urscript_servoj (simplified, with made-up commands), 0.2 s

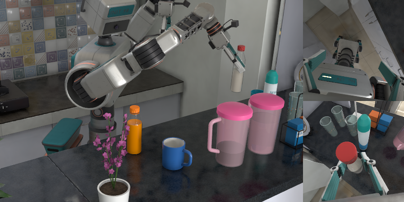R joints 129 24 -95 83 -124 103 -152, 675 -141 221, 63 -2 -78, -3 -100 0, 45. L joints 147 1 -88 72 -88 136 -151, 340 -41 280, 0 0 -100, 0 -100 0, 144. Torso joints 279. Camera 609 -1931 793, -16 91 -39, 98 18 3
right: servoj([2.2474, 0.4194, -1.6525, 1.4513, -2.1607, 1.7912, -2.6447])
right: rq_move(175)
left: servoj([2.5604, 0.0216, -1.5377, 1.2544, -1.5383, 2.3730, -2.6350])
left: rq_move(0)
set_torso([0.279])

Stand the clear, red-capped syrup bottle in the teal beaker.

right: servoj([2.2070, 0.2095, -1.6917, 1.1234, -2.1806, 1.7610, -2.6710])
right: rq_move(185)
left: servoj([2.5594, 0.0229, -1.5364, 1.2559, -1.5376, 2.3717, -2.6330])
